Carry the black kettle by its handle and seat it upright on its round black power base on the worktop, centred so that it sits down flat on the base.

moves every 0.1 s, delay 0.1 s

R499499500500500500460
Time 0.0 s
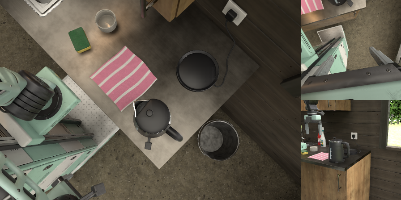C582 R449670211500600500569500428110e404579276

R503501502501500499460
R509503505502500499460
R521509509504501496462
R535514514508501494500
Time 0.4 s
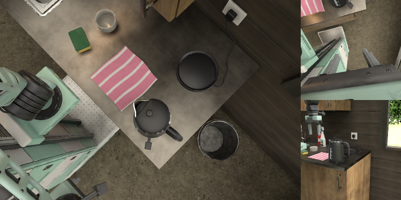C582 R452671212501600502569501428070e405579275

R546521517512502491500
R553525518516502488500
R553527518518502486500
R553528518519502485500
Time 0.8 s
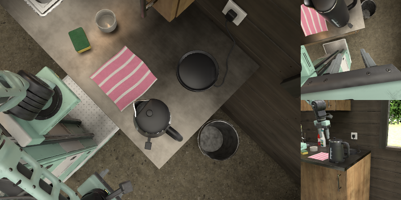C582 R471680218515597519568504427058e416580268

R554529519520503484500
R552529519521503484500
R550529521520502485500
R549530523519502486500
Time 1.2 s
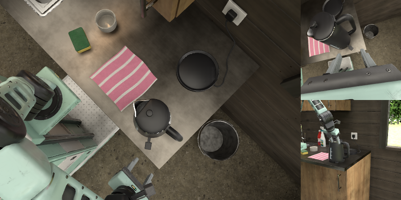C582 R493692225535583544567511426058e431587254

R546529525516502488500
R542526525514502490500
R534521524510501492500
R525517520506501495500
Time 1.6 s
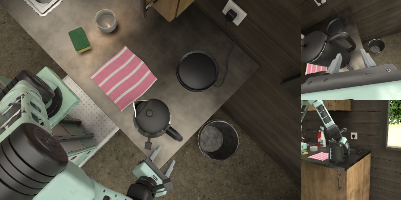C582 R512704234547566559567516428058e444598241

R515510514
R508505508501500499500
hold
hold
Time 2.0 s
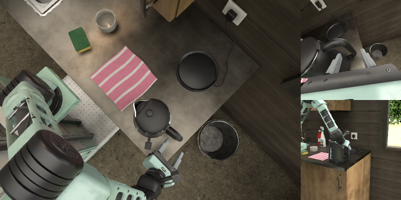C582 R518708239550562561567517428058e450603238

R499499500
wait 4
R498498501
hold
hold
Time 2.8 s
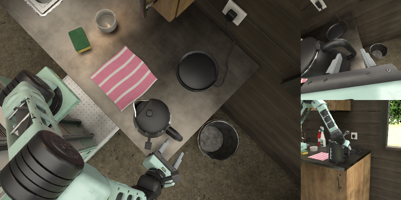C582 R518708239550562561567517428058e450603238

R498499500
hold
hold
R502503504
R504508507
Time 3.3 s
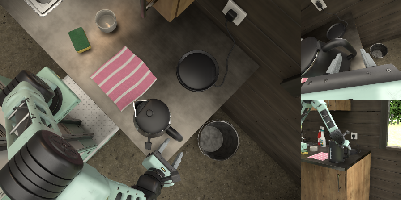C582 R517708239550562561567517428058e450603238

R508513512
R511515515
R512516518
R511515517
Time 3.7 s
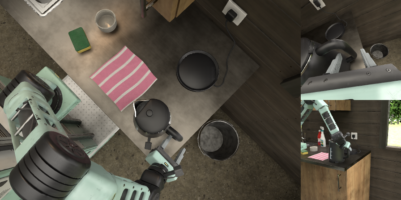C582 R521712243550562561568517428058e453606238

R508511513
R505506508
R502502503
R500500501
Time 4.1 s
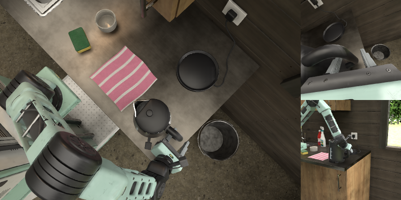C582 R525718248550562561568517428058e457609238

hold
R499499500500500500460
R499499500500500500460
R499499500500500500460
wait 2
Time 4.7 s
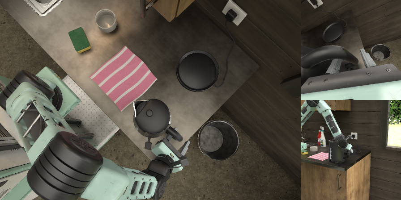C582 R525718249550562561568517428058e457609238

R498499501500500499462
R498498501
hold
R499498501
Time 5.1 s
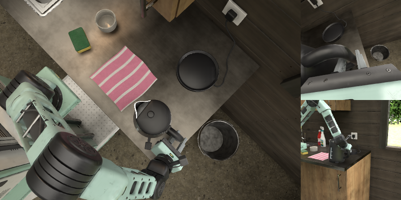C582 R525718249551561560568515428028e457609237

R499495501
R499490501
R498481501
R498475501
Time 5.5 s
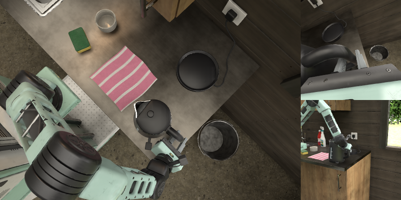C582 R525717249551562560568514428028e456608238

R497473500503500503500
R498477499
R498484499
R499491500
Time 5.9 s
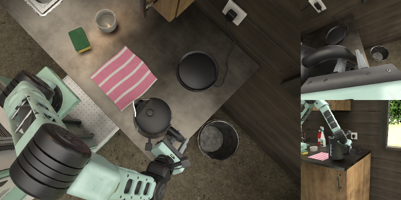C582 R525708249550562560568515428029e453603242

hold
R498497501503500503500
hold
hold
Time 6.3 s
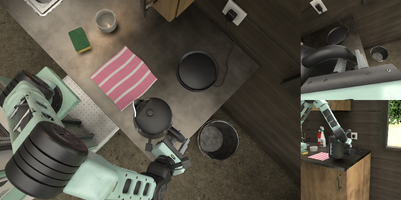C582 R525706249550562561568515428029e452603242

hold
R501495504502501502500
R505493508502503502500
R512490516502505502500
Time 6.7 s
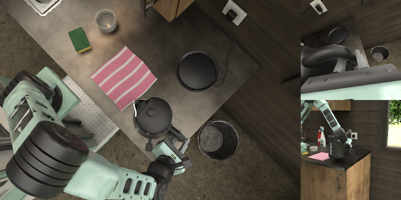C582 R526706250551562560567516428029e452603242

R519489524503508502500
R528489534503512503500
R533491539502515502500
R535494542502516502500
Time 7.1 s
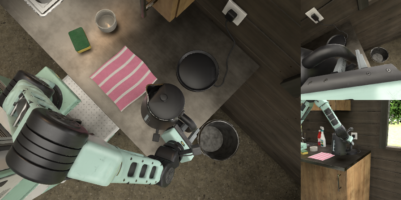C582 R536703260558562553557517419030e453600248

R535498543502516501500
R534501543502516501500
R531503541503515501500
R527505537503513501500e519508525
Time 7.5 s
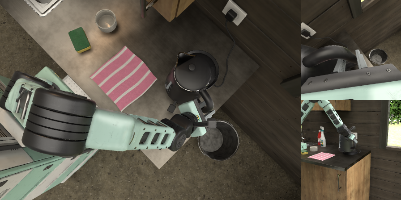C582 R551703276568562539537516409030e457600258

R523506532503511501500e519510526
R516506523503508501500e515509521
R510505517503505501500e511508515
R505501509e507506506
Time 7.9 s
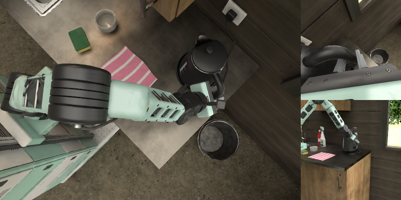C582 R560707287572562530525517405030e465603270

R501499505e504504500
R499498501e501502495
R498498501503500500500e501502494
Re500501494
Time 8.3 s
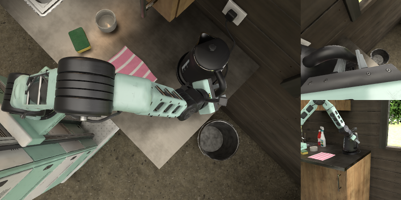C582 R562708289573562528523517404030e466604273

Re500501494
R497497501503500500500e500501494
Re500500494
Re500500494
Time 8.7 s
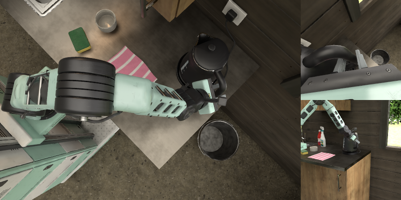C582 R562708289574561528523517404030e467604273

Re500501494
Re499501494
Re499501494
Re500500495
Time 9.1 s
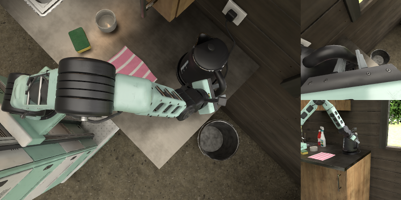C582 R562708289574561528523517404030e467604273

Re500500494
R498500500504501500500e503503493
R498504500505501500500e505506492
R498507500e506507493
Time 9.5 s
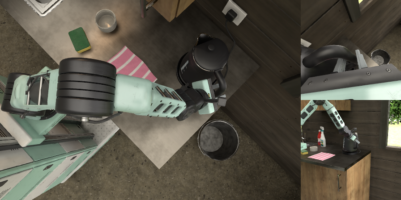C582 R562709289574561529523518404030e467604273

R498506500e505507495
R497505501e504505496
R497503501e504504495
R497501501e503503495
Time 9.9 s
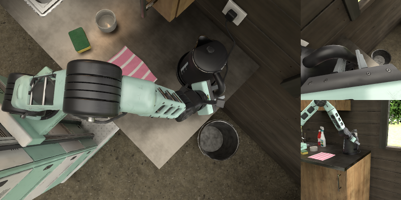C582 R562712289574560529522518404030e469607273

R498500501e502503494
Re501502494
R497498500e500501495
Re500501496
